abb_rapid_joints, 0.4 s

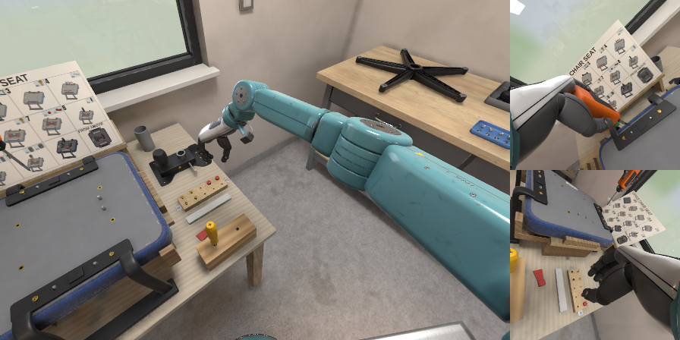R joints 77 0 -74 37 94 -58 -46, 589 36 286, 0 0 -100, 27 96 0, 26, tips 15 26 124, 24 67 126, 6 67 125. L joints 99 59 -90 56 72 -60 30, 606 558 435, 2 0 -100, -88 -47 -2, 35, tips 24 -21 124, 24 -72 126, 7 -69 125. Torso joints 390. Base. Camera 120 -11 745, 66 -9 -75, -14 -99 0
T_ROB_R: MoveAbsJ [77.3,-0.3,-74.5,37.4,93.6,-58.1,-46.3], vmax, fine, tool0;
T_ROB_R: g_MoveTo 25.7;
T_ROB_R: Set_thumb [14.9,26.4,124.1];
T_ROB_R: Set_index [23.9,67.3,125.7];
T_ROB_R: Set_middle [6.2,67.0,125.5];
T_ROB_L: MoveAbsJ [98.6,58.6,-89.9,56.4,72.2,-60.5,30.1], vmax, fine, tool0;
T_ROB_L: g_MoveTo 34.6;
T_ROB_L: Set_thumb [23.9,-20.6,124.0];
T_ROB_L: Set_index [23.9,-71.6,125.6];
T_ROB_L: Set_middle [7.0,-68.9,125.1];
Set_torso [390.5];
Set_base [0.0,0.0,0.0];

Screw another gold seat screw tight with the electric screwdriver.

T_ROB_R: MoveAbsJ [77.1,-0.4,-74.4,37.1,93.6,-58.0,-46.6], vmax, fine, tool0;
T_ROB_R: g_MoveTo 25.2;
T_ROB_R: Set_thumb [15.0,26.4,124.0];
T_ROB_R: Set_middle [6.1,66.3,125.5];
T_ROB_L: MoveAbsJ [92.6,62.7,-86.7,51.8,82.1,-53.7,11.0], vmax, fine, tool0;
T_ROB_L: g_MoveTo 20.1;
T_ROB_L: Set_thumb [25.2,-62.7,106.1];
T_ROB_L: Set_index [21.8,-48.2,118.3];
T_ROB_L: Set_middle [5.6,-48.6,115.5];
Set_torso [391.9];
Set_base [0.1,0.0,0.0];
